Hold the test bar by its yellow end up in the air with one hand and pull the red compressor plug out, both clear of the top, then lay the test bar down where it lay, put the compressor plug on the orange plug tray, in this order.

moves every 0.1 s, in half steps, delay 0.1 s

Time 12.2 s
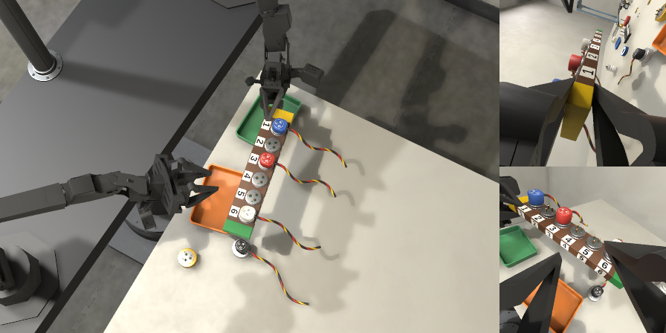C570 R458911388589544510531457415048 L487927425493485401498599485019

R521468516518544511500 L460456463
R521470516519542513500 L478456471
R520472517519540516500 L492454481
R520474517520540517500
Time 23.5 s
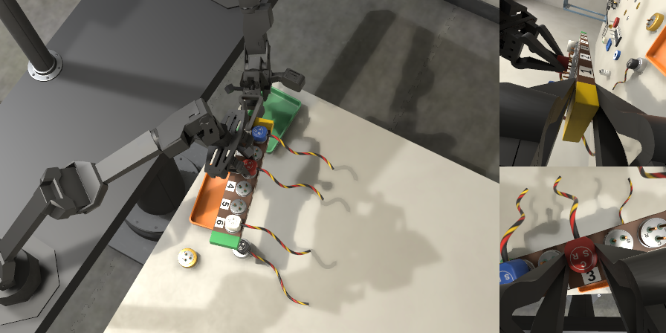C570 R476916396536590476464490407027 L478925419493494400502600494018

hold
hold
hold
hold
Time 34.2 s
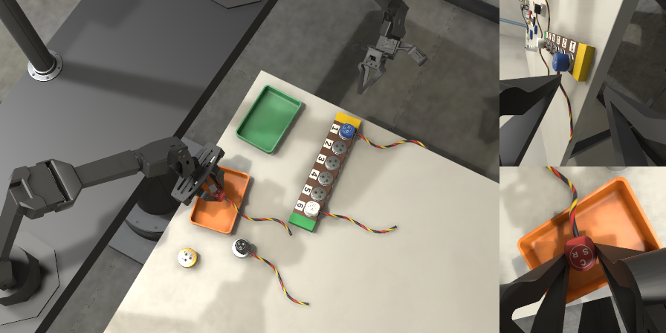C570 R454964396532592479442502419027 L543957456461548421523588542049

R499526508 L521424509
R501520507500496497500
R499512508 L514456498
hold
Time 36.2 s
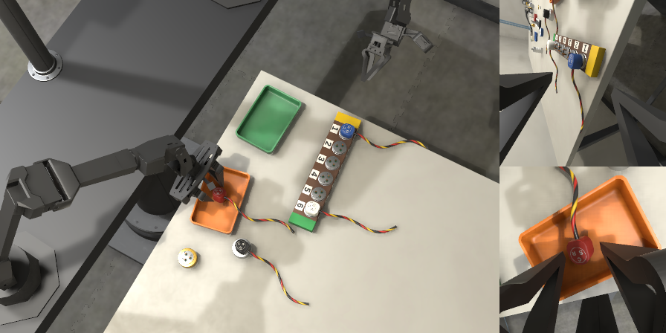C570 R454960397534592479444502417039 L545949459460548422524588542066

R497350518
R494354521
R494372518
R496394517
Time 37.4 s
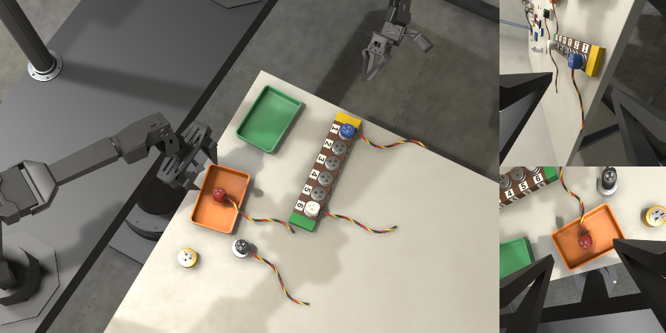C570 R451935398534592479444502417066 L545949459460548422524588541066

hold
hold
hold
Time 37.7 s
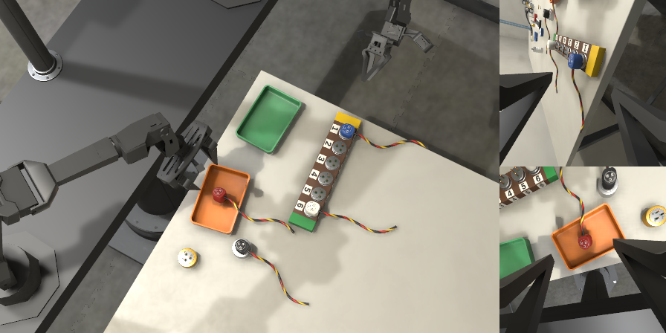C570 R451935398534592479444502417066 L545949459460548422524588541066

hold
hold
hold
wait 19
R505460509
done
